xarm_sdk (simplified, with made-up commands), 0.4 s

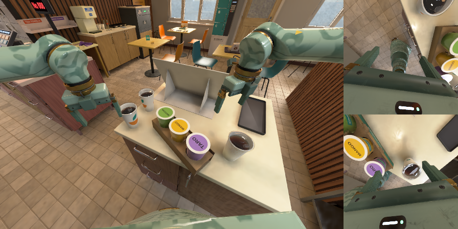R 429 -253 272, 1 0 -100, 32 -95 0, 110. L 409 230 257, 0 -1 -100, 31 -95 1, 110. Base. Camera 106 -5 565, 70 -5 -71, -6 -100 0
right.set_servo_cartesian([429.3, -252.6, 272.3, 179.9, -0.8, 18.8])
right.set_gripper_position(848)
left.set_servo_cartesian([408.7, 229.9, 257.2, 179.6, 0.3, 18.3])
left.set_gripper_position(848)
base.move(0.0, 0.0, 0.0)

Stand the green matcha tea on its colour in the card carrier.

right.set_servo_cartesian([429.3, -254.3, 271.4, 179.8, -0.5, 18.8])
left.set_servo_cartesian([409.1, 230.2, 257.1, 179.6, 0.3, 18.2])
base.move(0.2, 0.1, 0.0)
